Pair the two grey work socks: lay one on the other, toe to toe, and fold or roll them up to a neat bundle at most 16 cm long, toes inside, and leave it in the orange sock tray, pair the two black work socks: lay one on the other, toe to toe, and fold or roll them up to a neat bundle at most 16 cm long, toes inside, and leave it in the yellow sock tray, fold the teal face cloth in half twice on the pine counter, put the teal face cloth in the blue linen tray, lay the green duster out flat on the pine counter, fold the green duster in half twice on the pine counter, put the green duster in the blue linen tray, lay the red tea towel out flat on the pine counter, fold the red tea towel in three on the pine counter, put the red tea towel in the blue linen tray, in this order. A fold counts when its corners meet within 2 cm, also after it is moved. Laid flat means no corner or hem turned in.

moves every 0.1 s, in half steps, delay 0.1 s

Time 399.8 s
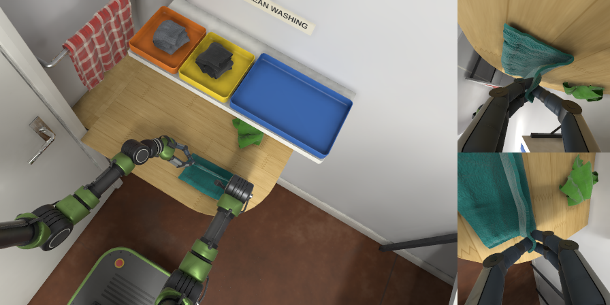C569 R550802330529581551544441568000t500491646i512505648m488505647e500747237 L501803354577561482515510598000t500504644i512496647m488496646e403751279

R494510488 L491510485503500500500
hold
hold
hold
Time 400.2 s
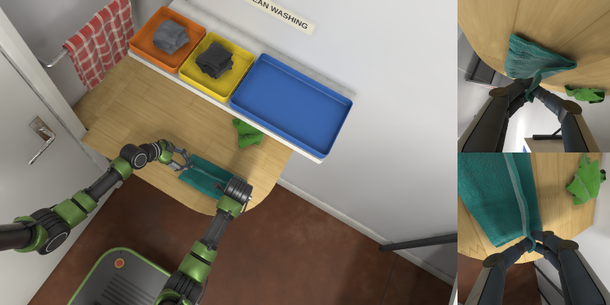C569 R549804329528582550545443569000t500491646i512505647m488505647e500747236 L500804352578561483515509598000t500504644i512496647m488496646e402751278

hold
R498500496 L497500497
R497504495498498499500 L494500495
R494508492 L492502491503500500500
R490510490500496497500 L487502487504500501500
R489514486500496497500 L487506484506502499500
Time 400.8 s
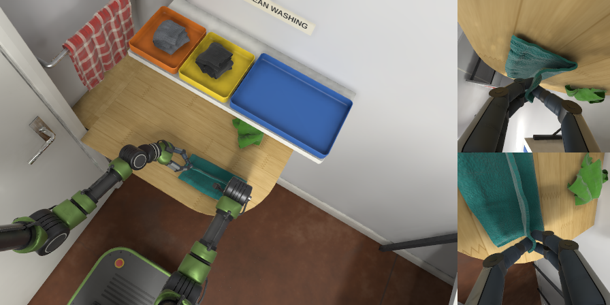C569 R548805328528582550544443569000t500491646i512505647m488505647e500748236 L499804351578561483515508599000t500504644i512496647m488496646e401752276

R488516483500496497500 L485508483507502501500
R487520481 L488510483507500501500
R487522481498498499500 L489512486509500502500
R488522483498498499500 L490516484509500502500
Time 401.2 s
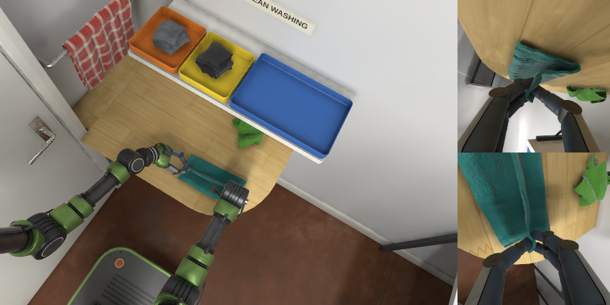C569 R546808325528582550542443570000t500491646i512505648m488505647e498749233 L498806349577562485515505599000t500504644i512496647m488496646e399752274

R488520483 L490518484509500502500
R490522481498498499500 L491520485510500503500
R490522481 L492520488510500503500
R491520482500498497500 L493522489510498503500
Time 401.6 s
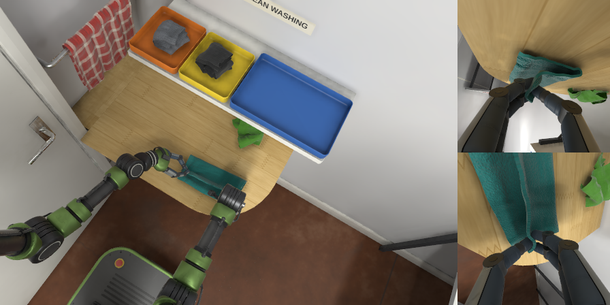C569 R545812323528582550541443571000t500491646i512505648m488505647e497750231 L496809347576563488515500599000t500504644i512496647m488496646e397753271

R491518485 L494520492509498502500
R492514488 L495516493
R493510489 L495512496504500501500
L497508497504500501500
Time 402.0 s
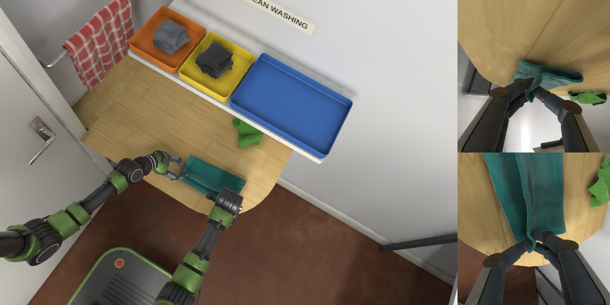C569 R544815321528582550540443571000t500491646i512505648m488505647e496750229 L496812346576564491515497599000t500504644i512496647m488496646e397753270

R498502496
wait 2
L498498499
hold
Ri500475485m500476486 L498498499500500500500t500473482i500524486m500522487
R500496497t500524486i500482489m500484490 L497498497t500481488i500517490m500515491
